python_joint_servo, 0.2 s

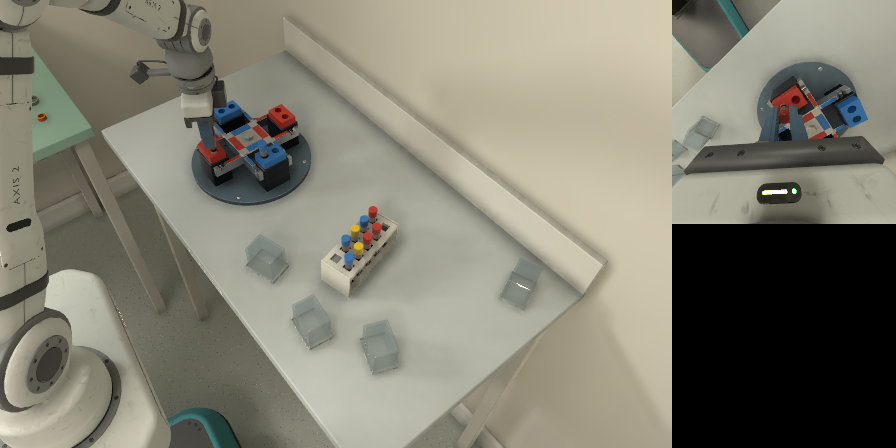R joints -41 26 109 0 45 66, 435 329 118, 0 0 -100, 42 91 0, 14. Torso joints 515. Base. Camera 230 -432 818, 33 52 -79, 85 -53 1
arm.servo_j([-0.721, 0.458, 1.902, -0.004, 0.780, 1.160])
arm.gripper.move(0.014)
torso.move(0.515)
base.move(0.000, 0.000, 0.000)

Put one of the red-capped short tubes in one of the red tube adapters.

arm.servo_j([-0.718, 0.461, 1.910, 0.004, 0.763, 1.150])
arm.gripper.move(0.025)
